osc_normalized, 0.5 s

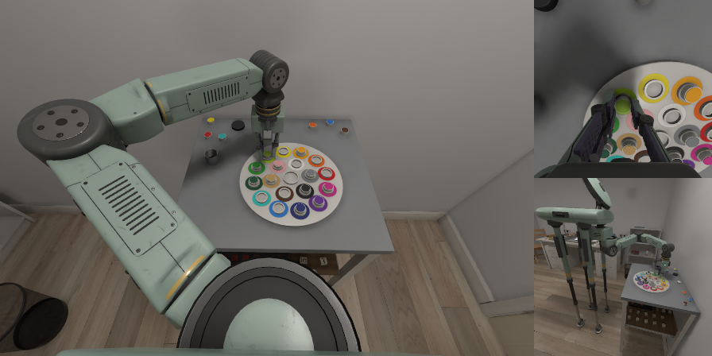R 699 7 838, 0 0 -100, -1 -100 0, 24. Base. Head 1 53. Camera 230 1 1324, 60 1 -80, 2 -100 0

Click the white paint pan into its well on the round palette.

[0.000, 0.000, 0.000, 0.000, 0.000, 0.000, 0.40, 0.000, 0.000, 0.000, 0.000, 0.000]
